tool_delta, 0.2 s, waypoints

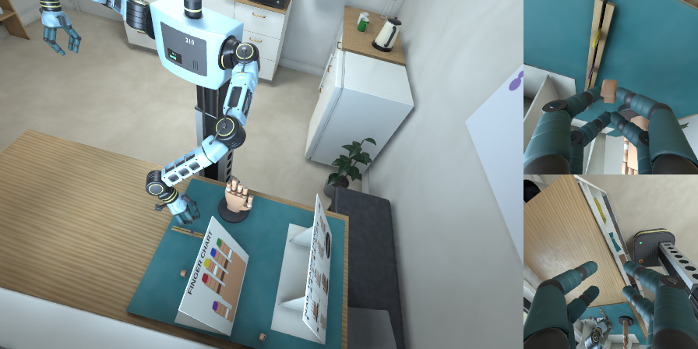R -675 641 1017, 3 98 -21, 58 15 80, 31, tips 19 -24 131, 19 24 131, -19 23 131, -19 -24 131. L -124 971 500, 54 83 -11, -6 17 98, 11, tips 18 11 130, 19 -16 130, -19 -5 129, -19 5 130. Base. Camera 1051, 12 79 60, 99 -15 0

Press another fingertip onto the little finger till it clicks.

R500500500500500500501t500499500i500500500m500500500r500500500 L450496447481498473489t500473483i500540473m500536470r500464470 B500500500
